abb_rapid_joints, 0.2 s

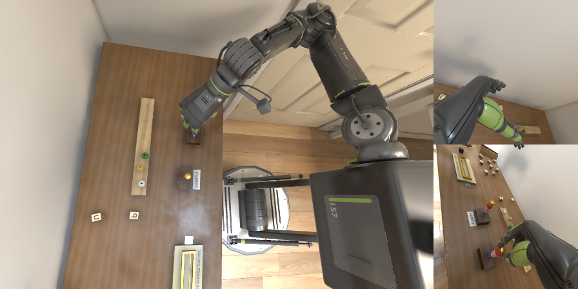R joints 37 79 -29 124 87 -64 -1, 405 -284 108, 1 0 -100, 77 64 0, 0, tips 6 37 125, 25 55 126, 7 45 70, -9 41 62, -22 41 56. L joints 52 25 -14 92 70 -74 68, 591 109 259, -1 -95 -30, -97 -7 24, 96, tips 15 12 123, 21 -106 124, 4 -106 125, -13 -107 122, -28 -104 102. Torso joints 355. Camera 480 -100 662, -22 -22 -95, -98 5 21
T_ROB_R: MoveAbsJ [36.7,78.7,-29.4,123.6,86.6,-64.2,-0.7], vmax, fine, tool0;
T_ROB_R: g_MoveTo 0.0;
T_ROB_R: Set_thumb [5.5,36.9,124.8];
T_ROB_R: Set_index [25.2,55.0,126.3];
T_ROB_R: Set_middle [6.6,45.0,69.8];
T_ROB_R: Set_ring [-9.4,40.9,62.4];
T_ROB_R: Set_little [-21.7,40.8,55.7];
T_ROB_L: MoveAbsJ [51.7,25.5,-13.8,91.9,70.5,-74.0,67.9], vmax, fine, tool0;
T_ROB_L: g_MoveTo 96.0;
T_ROB_L: Set_thumb [15.0,12.0,123.1];
T_ROB_L: Set_index [21.1,-105.6,124.2];
T_ROB_L: Set_middle [4.0,-106.2,125.3];
T_ROB_L: Set_ring [-12.6,-106.9,121.5];
T_ROB_L: Set_little [-28.1,-104.4,102.2];
Set_torso [355.5];

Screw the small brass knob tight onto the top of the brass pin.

T_ROB_R: Set_thumb [10.5,38.9,123.8];
T_ROB_R: Set_index [21.2,52.0,124.3];
T_ROB_R: Set_middle [6.6,44.9,69.8];
T_ROB_R: Set_ring [-9.4,40.9,62.5];
T_ROB_R: Set_little [-21.5,40.8,55.8];
